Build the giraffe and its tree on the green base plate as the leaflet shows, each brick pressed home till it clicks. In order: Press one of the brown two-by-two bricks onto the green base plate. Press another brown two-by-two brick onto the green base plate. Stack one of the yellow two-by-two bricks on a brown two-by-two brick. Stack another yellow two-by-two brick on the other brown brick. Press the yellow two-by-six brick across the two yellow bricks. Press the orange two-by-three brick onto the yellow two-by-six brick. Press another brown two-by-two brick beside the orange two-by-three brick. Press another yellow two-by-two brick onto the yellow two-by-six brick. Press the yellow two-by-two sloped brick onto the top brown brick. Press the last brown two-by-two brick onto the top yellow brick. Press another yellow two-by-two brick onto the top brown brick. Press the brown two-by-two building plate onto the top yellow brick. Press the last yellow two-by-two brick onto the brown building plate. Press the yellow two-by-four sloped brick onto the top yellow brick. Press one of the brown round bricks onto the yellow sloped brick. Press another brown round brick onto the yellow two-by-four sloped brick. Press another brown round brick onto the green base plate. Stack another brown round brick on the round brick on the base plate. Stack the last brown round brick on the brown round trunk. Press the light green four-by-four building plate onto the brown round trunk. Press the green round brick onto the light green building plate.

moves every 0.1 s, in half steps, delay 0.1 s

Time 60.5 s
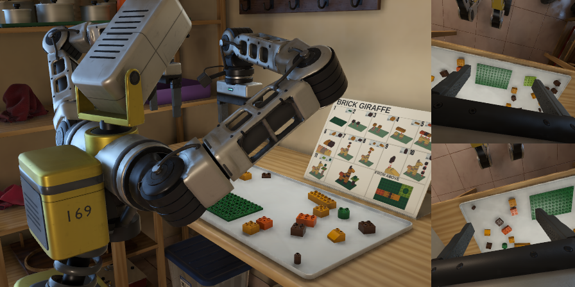C516 R511572505500600500441500581110e541529440 L465564542500600500441500581110e396520563

hold
B500500503
B500500510
B500500519
B500500529
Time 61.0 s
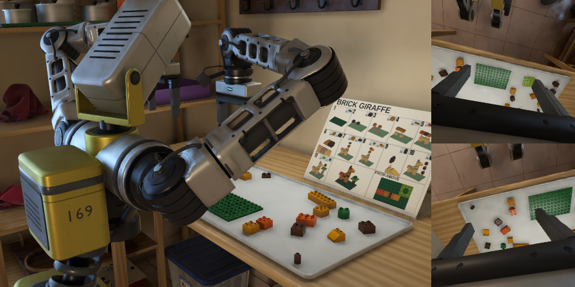C516 R510572508500600500439500579110e541529443 L462564542500600500439500579110e393520561

B500500538
L498500500 B500500546
R498500502 B500500554
B500500561
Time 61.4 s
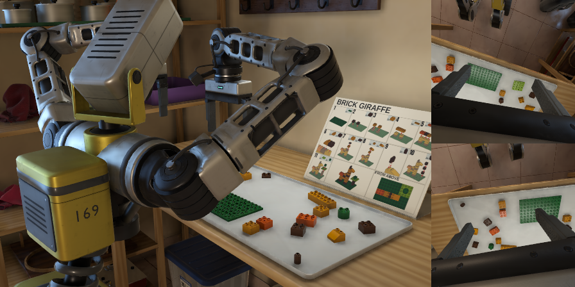C516 R501572519500600500427500568110e543529458 L449564545500600500427500568110e380520554

B500500567
B500500572
B500500576
L498500500 B500500578
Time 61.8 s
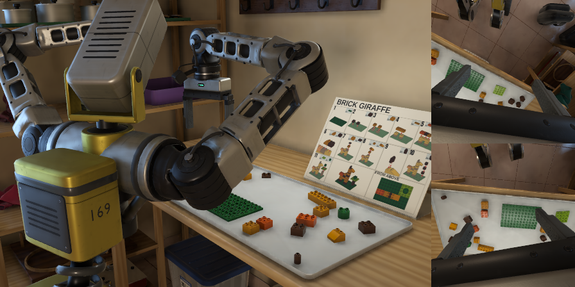C516 R487572531500600500414500550110e541529480 L429564545500600500414500550110e361520539

B500500580
B500500580
B500500579
B500500577
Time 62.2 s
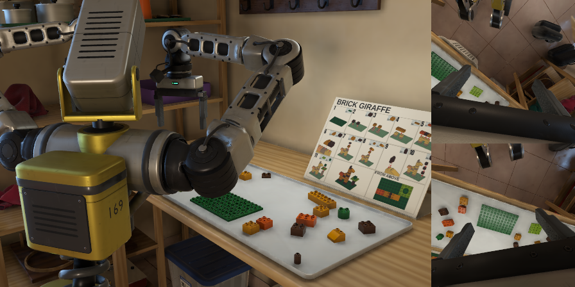C516 R471572540500600500405500531110e533529504 L411564541500600500405500531110e344520518

B500500574
B500500569
B500500563
B500500557
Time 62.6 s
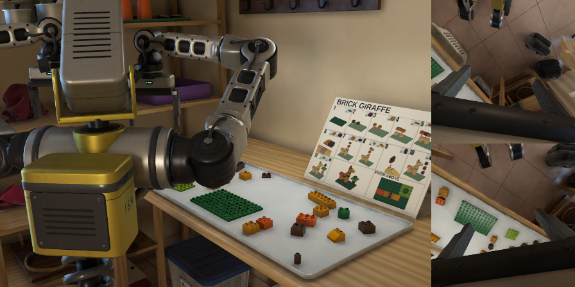C516 R451572545500600500400500508110e521529523 L393564532500600500400500508110e334520496

B500500550
B500500542
L502500502 B500500534
R502500500 B500500525
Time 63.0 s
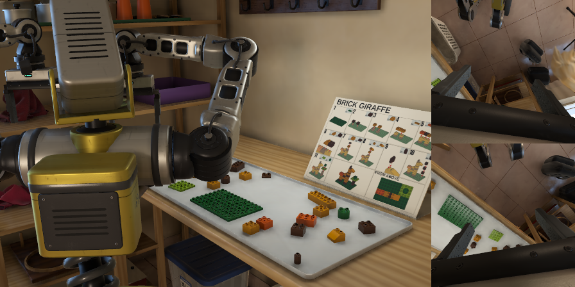C516 R442572546500600500400500496110e512529534 L386564527500600500400500496110e330520482

B500500515
R502500500 B501500505
B509500500
B522500499
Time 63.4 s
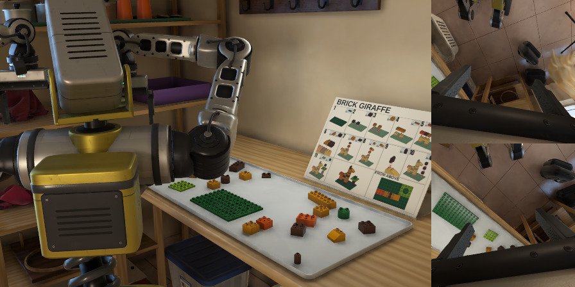C516 R440572546500600500400500494110e510529537 L384563526500600500400500494110e330520481

B537500500
B549500501
B556500501
L500500502 B559500500
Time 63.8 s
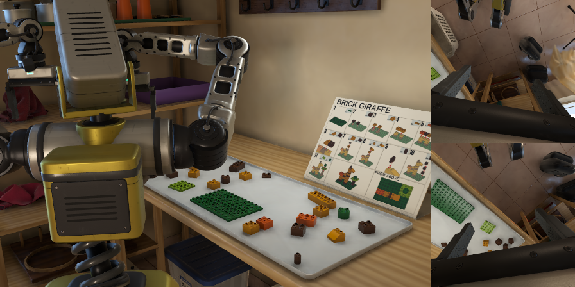C516 R438572570500600500400500494110e509529557 L382564550500600500400500494110e328520500

B557500500
B552500500
B543500500
B531500500
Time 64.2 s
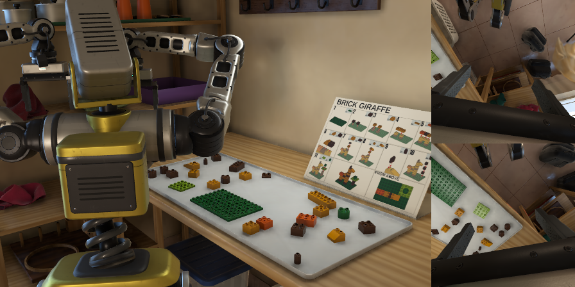C516 R437573590500600499400500494110e508529580 L381564570500600500400500494110e327520523

B516500500
B504500498
B499500492
B499500483
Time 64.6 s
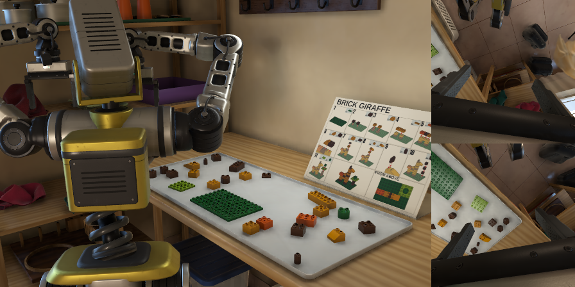C516 R437572593500600500400500495110e508529583 L382563574500600500400500495110e327520528

B500500473
R502500502 L502500502 B500500464
B500500456
B501500448
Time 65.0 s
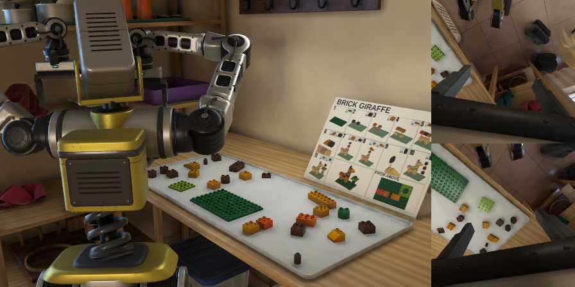C516 R448572592500600500400500507110e516529575 L390563580500600500400500507110e330519539

B501500442
B500500436
L500500500 B500500431
B500500426
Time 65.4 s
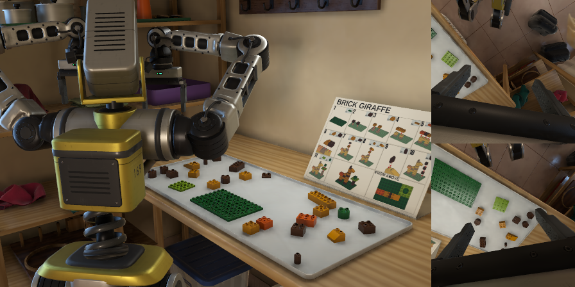C516 R465572588500600500404500527110e527529558 L406563588500600500404500527110e338519560

B500500423
R502500500 L502500500 B500500421
B500500420
B500500420
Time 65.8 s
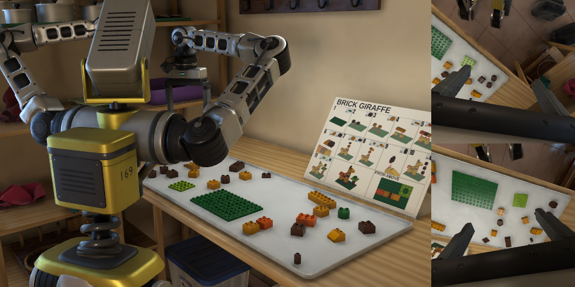C516 R481572581500600500412500547110e536529535 L424564593500600500412500547110e353519582

B500500421
B500500423
B500500426
B500500430
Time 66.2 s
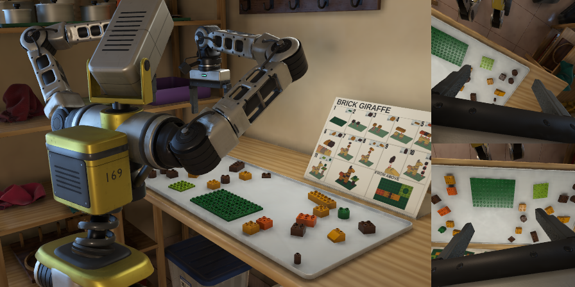C516 R497572568500600500425500566110e540529511 L444564593500600500425500566110e373519599

B500500436
R498500500 B500500442
B500500449
L498500500 B500500456
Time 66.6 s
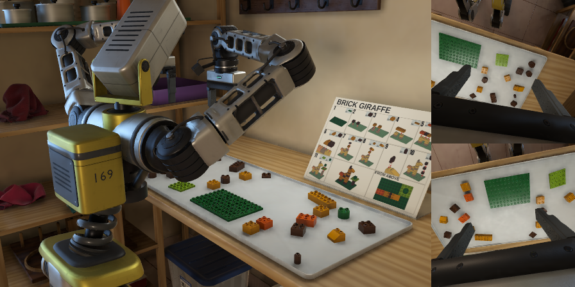C516 R508572555500600500440500580110e539529492 L460564590500600500440500580110e390519609

B500500465
B500500474
B500500482
R498500502 L498500502 B500500491
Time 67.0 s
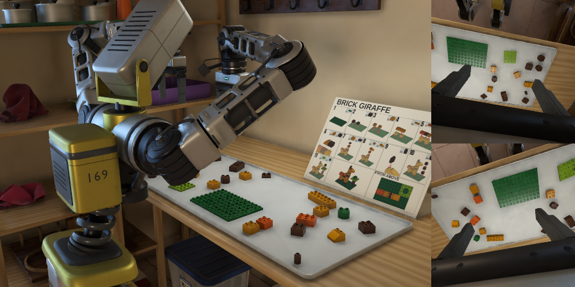C516 R511572550500600500445500584110e537529483 L466564588500600500445500584110e399519613

hold
hold
hold
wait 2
L501498504500498500500
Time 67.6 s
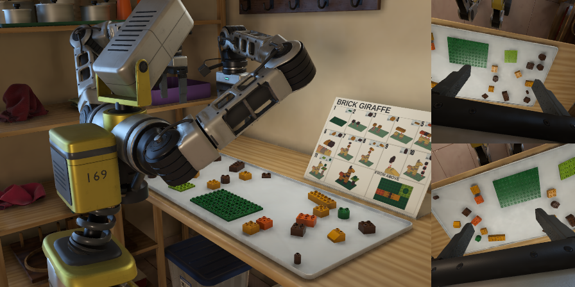C516 R510572550500600500446500584110e537529483 L466564588500600500446500584110e399520613

L501496510500494498500
L501494518497490494500
L502490528497488490500e478510501
L501486538496482488500e472512500
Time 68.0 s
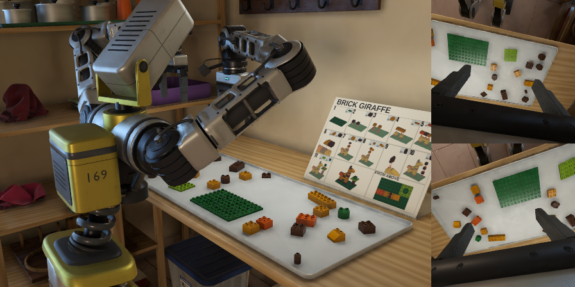C516 R510572550500600500446500584110e537529483 L466562592504600498440504580110e396521613

L498484547496478488500e470516502
L496484555494474487500e466522505
L495484563492470483500e462528505
L490486572491468481500e459534508
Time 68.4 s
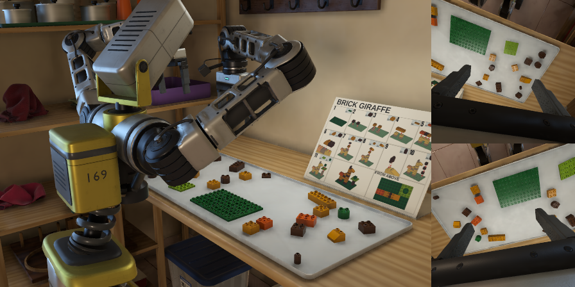C516 R511572550500600500446500584110e537529483 L466559602513599496429513569110e389526615

L483490581489466481500e459538508
L480494588487464482500e461544508
L476502590485462482500e463552511
L473512593483462482500e465558513
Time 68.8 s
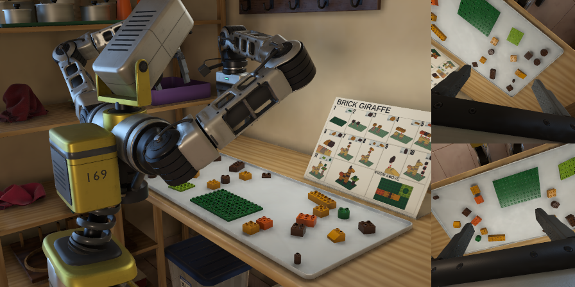C516 R510572550500600500446500584110e537529483 L462557620529595492416530546110e380536617

L469524595481462482500e470562514
L471538595478462485500e478564515
L475550592476464487500e486568518
L480564588477466491500e495574521
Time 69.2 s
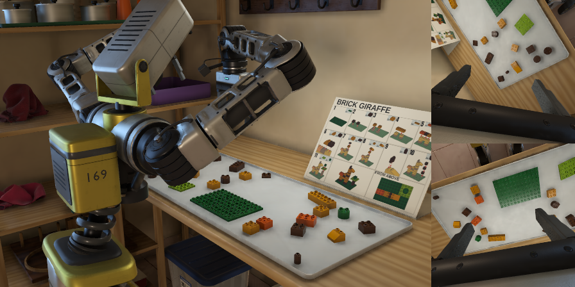C516 R510572550500600500446500584110e537529483 L456565643546588486412547511110e375551620

L489576578475468493500e505574523
L500588569473472498500e516570524
L510596559474476500500e526564527
L523600547476480503500e534566526
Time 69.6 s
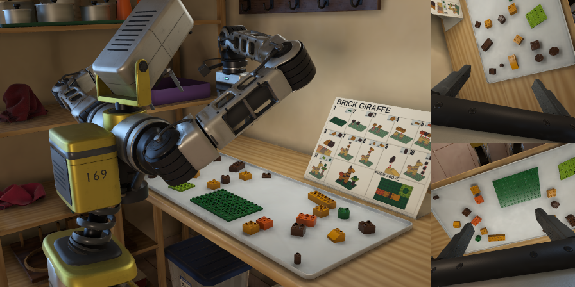C516 R510572550500600500446500584110e537529483 L455581657551584480414549485110e378567626

L535600535479484507500e546564528
L544598526479488511500e554550527
L553592517484492514500e560532526
L558584510488494518500e566526523
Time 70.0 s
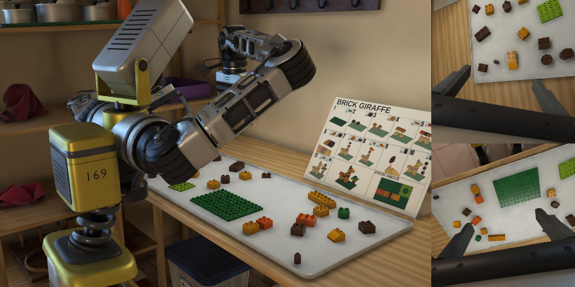C516 R511573550500600500446500584110e537529483 L465605665548583471414538467110e390578631

L559576504493496519500e570522520
L559568502497498521500e569512517
L557556500501500522500e571504514
L555542500507502523500e570498510
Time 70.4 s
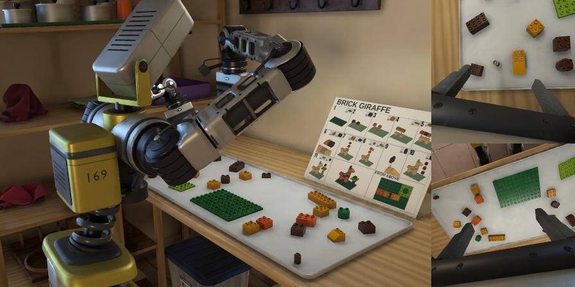C516 R510572550500600500446500584110e536529483 L476618665536588468410525465110e406581635

L549532503511502523500e568490509
L544522508513502522500e563484503
L538514511515500520500e557478502
L534504513517500520500e554478498
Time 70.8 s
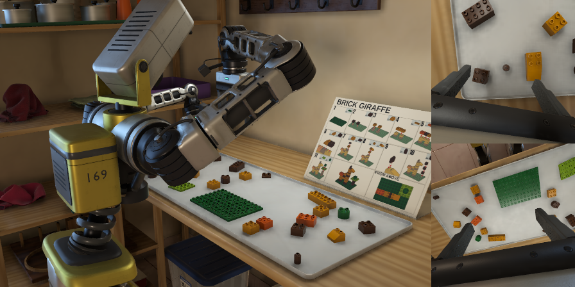C516 R510572550500600500446500584110e536529483 L487625666520595475406512468110e420578636

L529496516519500518500e548476497
L523492517518500516500e540472496
L519488518516500514500e538474495
L516484516516500512500e532480496
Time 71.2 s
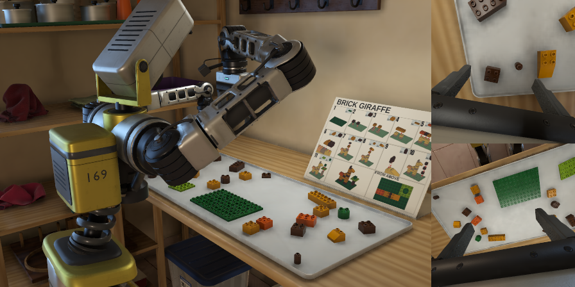C516 R510572550500600500446500584110e536529483 L492624670508599488405504468110e430572635

L512484516516500510500e523482493
L508486513511498507500e518484496
L505490509509498505500
L505494507506500503500
